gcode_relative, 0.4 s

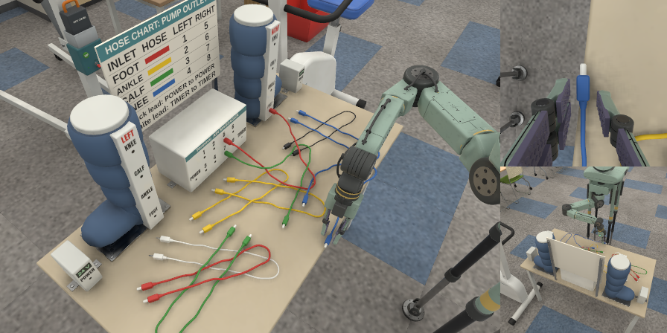R 515 194 30, -3 25 -97, 99 11 -1, 27. Base. Camera 411 758 913, 37 -54 -76, -81 -59 2

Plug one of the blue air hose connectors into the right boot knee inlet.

G91 G1 X0.2 Y-0.4 Z-4.2
